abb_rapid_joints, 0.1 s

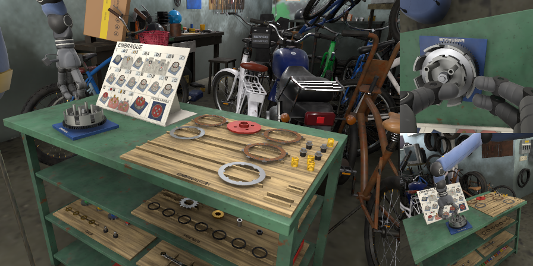R joints 95 -9 -121 71 -68 16 111, 771 196 98, -6 -10 -99, 51 85 -12, 21, tips 0 -23 158, 15 21 160, -15 21 160. Torso joints 793. Base. Camera -171 -511 403, 90 24 -37, 25 -97 0
MoveAbsJ [94.7,-8.6,-120.9,70.9,-67.7,16.4,110.9], vmax, fine, tool0;
g_MoveTo 21.2;
Set_thumb [0.0,-22.8,158.3];
Set_index [15.2,20.8,159.7];
Set_middle [-15.2,21.0,160.3];
Set_torso [793.3];
Set_base [0.0,0.0,0.0];

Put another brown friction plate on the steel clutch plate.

MoveAbsJ [95.0,-8.5,-120.6,71.0,-68.2,16.8,110.9], vmax, fine, tool0;
g_MoveTo 21.1;
Set_thumb [0.0,-22.7,158.3];
Set_index [15.2,20.9,159.6];
Set_middle [-15.2,20.9,160.4];
